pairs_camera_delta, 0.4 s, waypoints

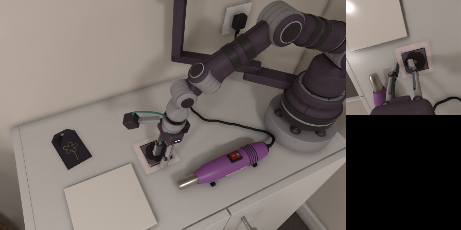R -27 91 606, -24 68 70, -45 -71 54, 23. Camera 555, 4 -65 -76

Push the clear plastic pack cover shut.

position x=+28 y=-60 z=-58 rotation rx=-0.1 ry=-0.2 rz=+0.0 grip=+49
